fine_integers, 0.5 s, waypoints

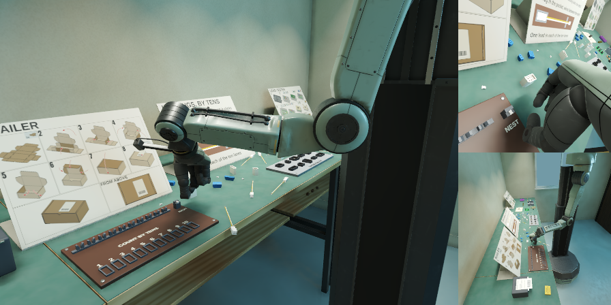R 178 -446 823, 0 1 -100, -89 -46 0, 5, tips 22 39 129, 24 73 131, 8 53 89, -14 49 79. Base. Camera 701 134 1157, -74 -62 -26, -64 77 -2
17760,-44609,82256,-26809,16333,113,454,2224,3920,12869,2385,7312,13100,808,5257,8932,-1356,4864,7920,0,0,0

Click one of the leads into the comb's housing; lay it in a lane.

15041,-43110,81938,-30560,7648,22,375,2216,3875,12870,2383,7301,13091,803,5230,8909,-1355,4872,7845,30,1,-1
